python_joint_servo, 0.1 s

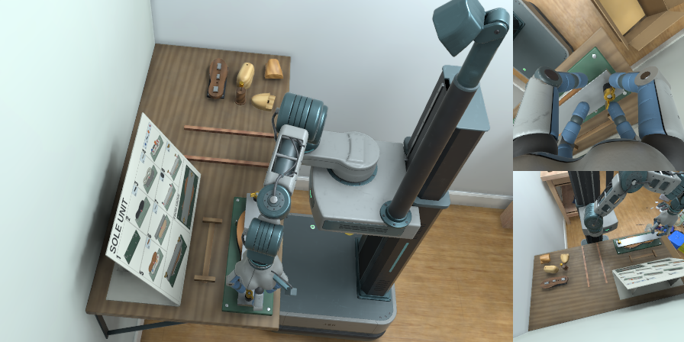R joints 3 -81 33 82 0 65 72, 319 430 88, 0 1 -100, 100 10 0, 50, tips 0 -35 157, 34 0 157, 0 34 157, -34 0 158. Torso joints 574. Base. Camera 364 986 1357, -1 -58 -81, -100 -7 7
arm.servo_j([0.052, -1.416, 0.569, 1.435, 0.004, 1.130, 1.260])
arm.gripper.move(0.050)
arm.move_thumb(0.000, -0.035, 0.157)
arm.move_index(0.034, 0.000, 0.157)
arm.move_middle(0.000, 0.034, 0.157)
arm.move_ring(-0.034, 0.000, 0.158)
torso.move(0.574)
base.move(0.000, 0.000, 0.000)

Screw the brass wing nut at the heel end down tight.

arm.servo_j([0.089, -1.477, 0.527, 1.504, -0.004, 1.110, 1.147])
arm.gripper.move(0.051)
arm.move_index(0.035, 0.000, 0.157)
